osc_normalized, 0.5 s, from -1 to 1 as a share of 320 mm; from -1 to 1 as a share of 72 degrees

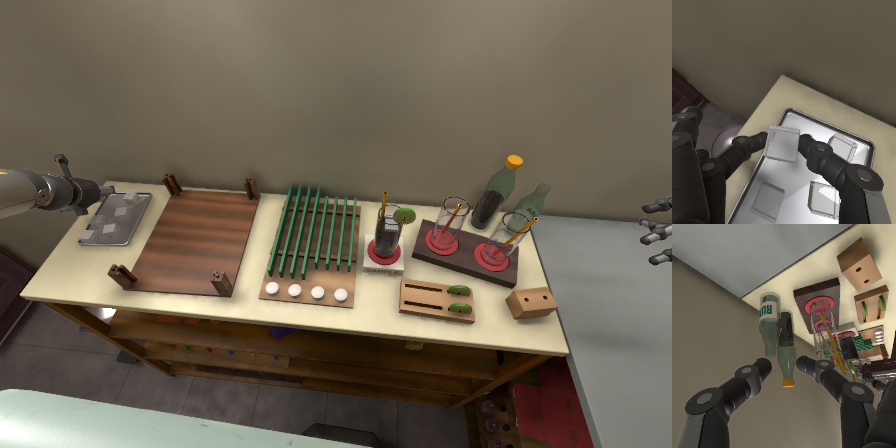R 603 -535 242, 35 60 -72, -87 50 -1, 23, tips 0 -21 145, 23 102 129, 0 20 147, -23 101 130. L 638 750 70, 58 39 -71, 49 -87 -7, 24, tips 0 21 144, 23 -83 143, 0 -21 146, -23 -83 143. Base. Head 8 52. Camera 131 11 721, 61 9 -79, 14 -99 0

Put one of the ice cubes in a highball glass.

[-0.001, 0.000, 0.001, 0.000, 0.000, 0.000, 0.63, 0.000, 0.000, 0.000, 0.000, 0.000, 0.000, 0.000, 0.000, 0.000, 0.000, 0.000, 0.000, 0.002, -0.318, 0.255, -0.009, -0.002, -0.120, 0.85, 0.000, -0.003, 0.001, 0.000, 0.008, 0.002, 0.000, 0.006, -0.002, 0.000, 0.005, 0.002, 0.000, 0.000, 0.000, 0.000, 0.000]
